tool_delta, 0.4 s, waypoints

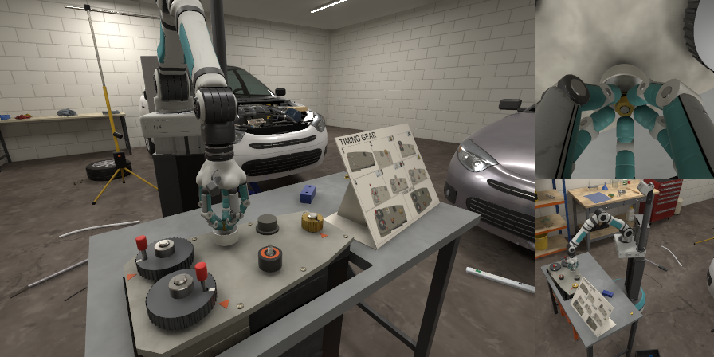R -103 282 519, 0 100 0, -61 0 80, 20, tips 0 -20 146, 17 -5 146, 10 13 145, -10 14 145, -17 -5 145. Base. Camera 385, -1 33 94, 100 2 0

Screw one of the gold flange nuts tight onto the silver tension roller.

R500500500500499469506t500499500i503499500m502504501r498502501l498499501 B500500500
